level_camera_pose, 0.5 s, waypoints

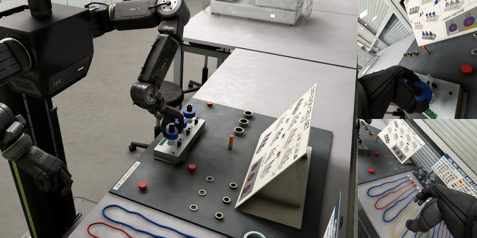R -274 577 597, 0 100 0, 99 0 -16, 42, tips 13 12 105, 20 66 105, 5 67 105, -8 33 55, -18 33 50. L -6 707 1019, 0 100 0, -84 0 -54, 40, tips 13 -12 105, 20 -64 105, 5 -65 105, -8 -33 53, -18 -33 48. Base. Camera 1602, 1 54 84, 100 -3 0
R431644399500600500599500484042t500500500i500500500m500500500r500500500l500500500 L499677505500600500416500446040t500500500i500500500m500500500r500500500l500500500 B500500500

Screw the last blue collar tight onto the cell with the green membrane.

R432644399500600500599500484042t500501500r500500499 L498677504500600501409499542025t502478495i499513497m500512497r500500497l500500497
